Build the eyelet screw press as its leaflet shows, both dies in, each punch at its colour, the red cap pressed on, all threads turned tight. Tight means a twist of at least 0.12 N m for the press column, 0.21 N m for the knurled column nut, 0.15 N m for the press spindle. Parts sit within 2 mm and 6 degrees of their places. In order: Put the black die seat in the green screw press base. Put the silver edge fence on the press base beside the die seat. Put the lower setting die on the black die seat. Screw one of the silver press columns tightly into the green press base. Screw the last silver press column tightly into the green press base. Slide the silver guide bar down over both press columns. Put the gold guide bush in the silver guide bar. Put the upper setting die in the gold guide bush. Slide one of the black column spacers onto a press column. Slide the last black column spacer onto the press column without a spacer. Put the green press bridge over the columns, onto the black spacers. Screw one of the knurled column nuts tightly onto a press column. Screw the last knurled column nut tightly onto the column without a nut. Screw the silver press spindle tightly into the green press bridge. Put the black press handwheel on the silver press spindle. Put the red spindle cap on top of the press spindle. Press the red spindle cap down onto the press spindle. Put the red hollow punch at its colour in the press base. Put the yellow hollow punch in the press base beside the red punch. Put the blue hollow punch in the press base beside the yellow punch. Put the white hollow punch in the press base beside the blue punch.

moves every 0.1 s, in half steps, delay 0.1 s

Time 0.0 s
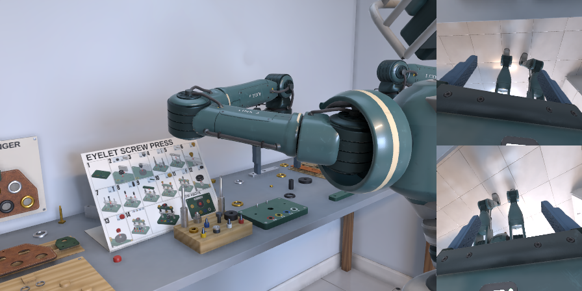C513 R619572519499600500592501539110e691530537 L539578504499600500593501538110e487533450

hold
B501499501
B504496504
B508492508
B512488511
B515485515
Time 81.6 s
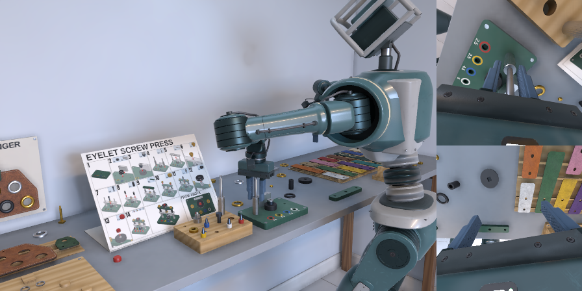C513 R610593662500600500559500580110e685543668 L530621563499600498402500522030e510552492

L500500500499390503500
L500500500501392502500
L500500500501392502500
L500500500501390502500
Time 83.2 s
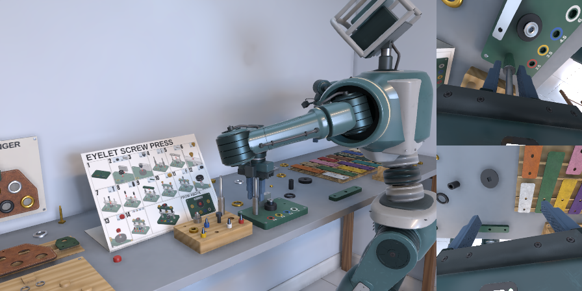C513 R610593662500600500559500580110e685543668 L530621563499600498582500443030e512559491

hold
L500500500
L500500500500500500470
hold
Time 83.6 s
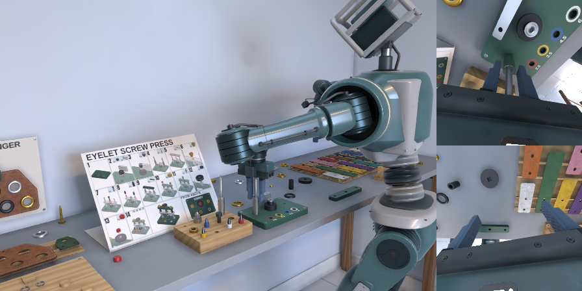C513 R610593662500600500559500580110e685543668 L530621563499600498582500443030e512558491

hold
hold
L500500500500508500500
L500500500500546500500
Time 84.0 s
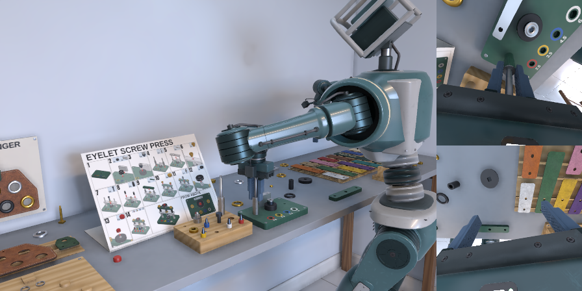C513 R610593662500600500559500580110e685543668 L530621563499600498581500441022e512558491

L500500500499586498500
L500500500499604498500
L500500500499608498500
L500500500499608498500e497484507
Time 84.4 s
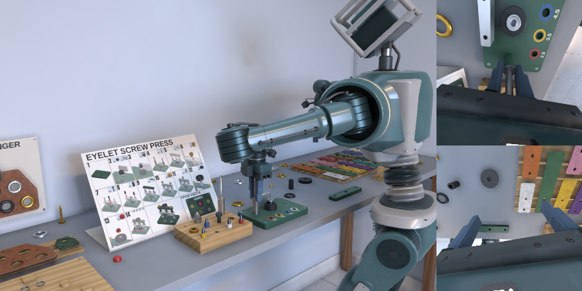C513 R610593662500600500559500580110e685543668 L530621562498600498522499402022e512557491

L500500500498608497500
L501500502498608497500
L501502502499608498500
L501502502499608498500
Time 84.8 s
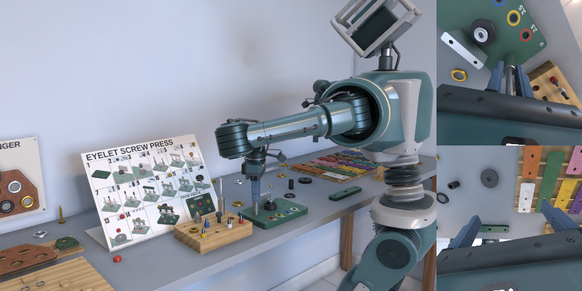C513 R610593662500600500559500580110e685543668 L530621562499600498445498417022e511555492

L501502502499608498500e497486507
L501502502499608498500
L501502502501608497500
L501502502501608497500
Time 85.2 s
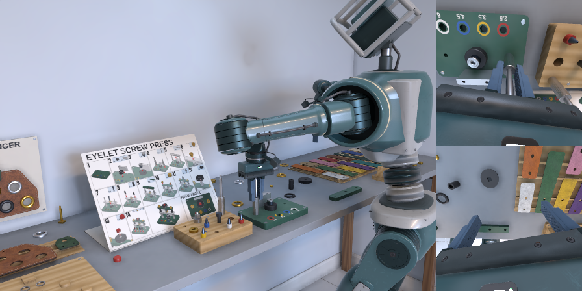C513 R610593662500600500559500580110e685543668 L530621562498600498401498483022e511552492

L502502503501608497500
L502502503501608497500e498486504
L502502503500606496500
L503502501499588498500
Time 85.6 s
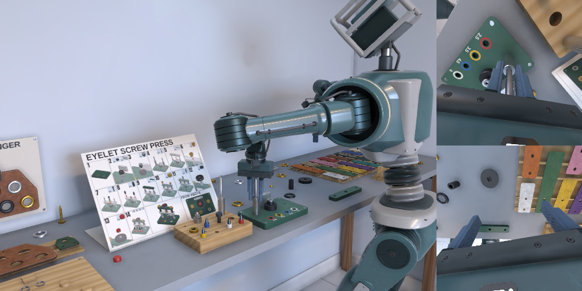C513 R610593662500600500559500580110e685543668 L530621563499600498420500559022e510550493

L502500499499564498500
L500500500499556498500
L500500500499552498500
L500500500499532498500
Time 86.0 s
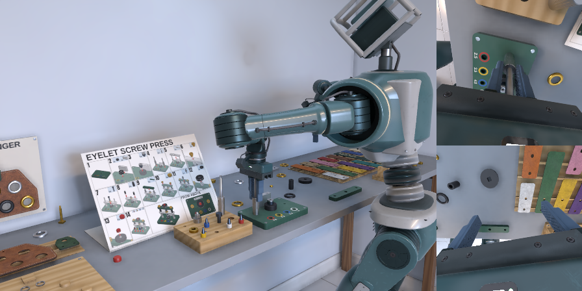C513 R610593662500600500559500580110e685543668 L530621563498600498453501588022e510549493

hold
hold
L500500500500502500512
L500502500
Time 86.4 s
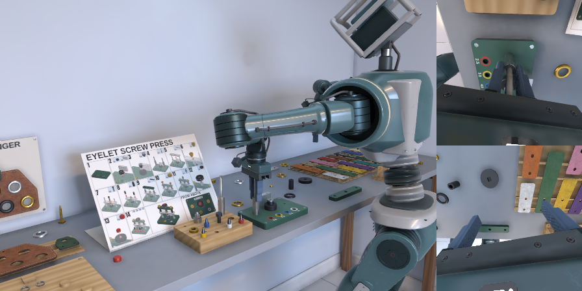C513 R610593662500600500559500580110e685543668 L530621563499600498457501590022e510549493

hold
hold
L500498500
L500480500500498500500
